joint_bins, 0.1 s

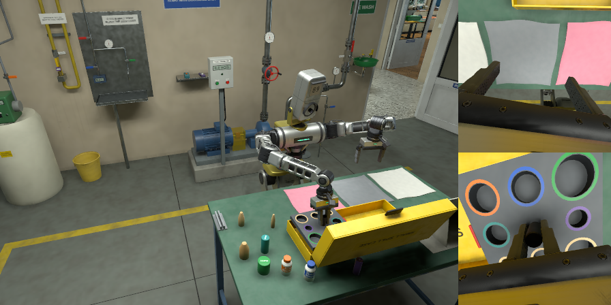R joints 106 20 -109 61 -78 77 38, 610 -148 123, 21 0 -98, 1 -100 0, 22. L joints 115 51 -85 104 -67 110 46, 391 221 252, 0 0 -100, -21 -98 0, 110. Torso joints 365. Base. Camera 1452 -807 1037, -84 23 -49, 27 96 -2

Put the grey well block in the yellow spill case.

127 128 128 128 128 127 128 3 128 128 128 128 128 128 128 255 128 128 128 128
